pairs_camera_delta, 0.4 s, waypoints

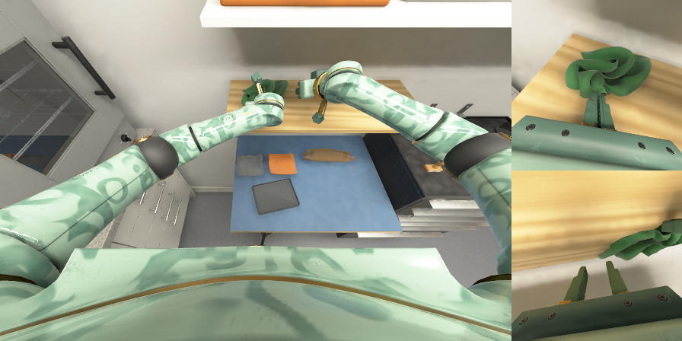R 169 -278 592, -17 -36 92, -98 17 -11, 34. L 15 -234 632, -8 -39 92, 99 -9 5, 2. Base. Head 0 58. Camera 1584, 0 -53 -85

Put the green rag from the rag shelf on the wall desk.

R: position x=+1 y=+1 z=+0 rotation rx=+0.2 ry=+0.1 rz=+0.2 | L: position x=-2 y=+2 z=-6 rotation rx=-0.3 ry=+0.6 rz=+1.0 grip=-2 | base forward=+0 left=+0 turn_left=+0.0
